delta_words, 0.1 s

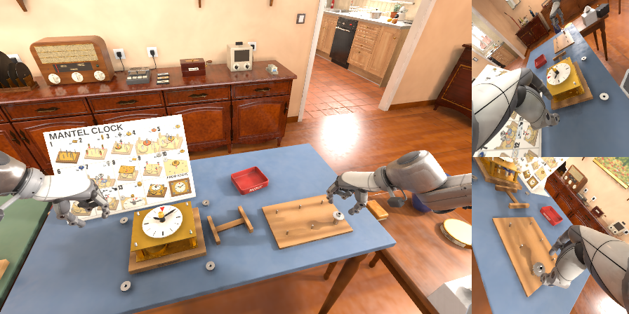R 322 546 466, -2 100 3, -73 -3 68, 29, tips 13 19 134, 17 82 135, 7 47 80, -11 43 71. L -362 478 366, 2 100 2, -85 3 -52, 21, tips 14 -24 134, 17 -77 136, 7 -47 80, -11 -44 71. Base. Camera 637, 0 61 79, 100 0 0

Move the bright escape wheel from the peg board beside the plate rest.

R right 1 down 19 near 3 close 1t500500500i500500500m500499499r500500500 L right 0 tipaway 0 open 1t500500500i500501500m500500500r500500500 B500500500
